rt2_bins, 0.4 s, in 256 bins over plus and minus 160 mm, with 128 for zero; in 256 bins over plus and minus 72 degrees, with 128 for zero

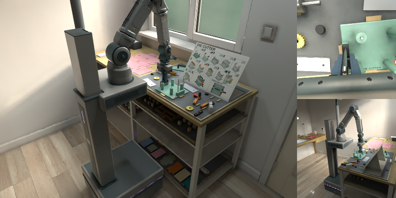R 400 -19 75, 1 -1 -100, 0 -100 1, 15. Base. Camera -501 -1021 738, 51 68 -52, 79 -61 -2

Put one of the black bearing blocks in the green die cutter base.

0 128 128 133 128 128 128 185 128 128 128
